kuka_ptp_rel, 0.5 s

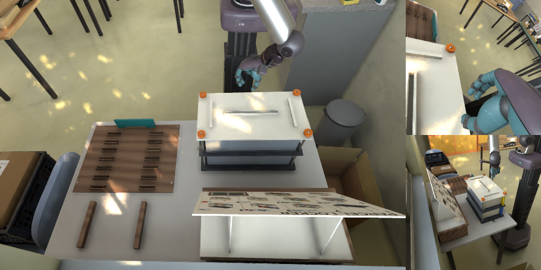R joints 24 55 45 120 122 -74 12, 338 -12 294, 0 0 -100, -61 -79 0, 35, tips 15 22 124, 24 72 125, 6 72 125, -10 40 66, -21 39 60. Torso joints 924. Base. Camera 999 -123 917, -57 -6 -82, -3 100 -6

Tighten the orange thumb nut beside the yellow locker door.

PTP_REL {A1 -18.93, A2 1.23, A3 3.22, A4 4.97, A5 -17.45, A6 -2.66, A7 -11.30}
GRIP(35.2)
